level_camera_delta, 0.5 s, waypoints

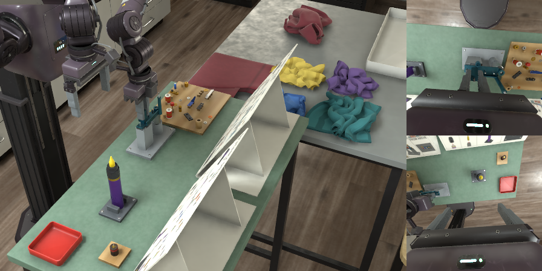R -269 719 1018, 0 100 0, -44 0 -90, 110. L -175 913 1216, 0 100 0, 45 0 89, 15. Base. Camera 1047, 0 63 77, 100 0 0

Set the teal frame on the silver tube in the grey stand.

R500500500 L500508500500500500494 B500500500
